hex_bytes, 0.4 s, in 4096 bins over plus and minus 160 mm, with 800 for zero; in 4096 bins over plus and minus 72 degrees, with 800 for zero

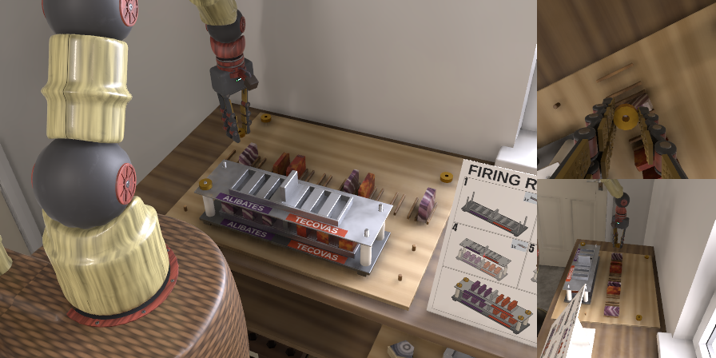R -137 836 1223, 0 100 0, 78 0 63, 27. Base. Camera 956, -5 63 77, 100 8 0

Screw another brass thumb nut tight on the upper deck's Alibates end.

6D464E7357F5807439FFF800800800
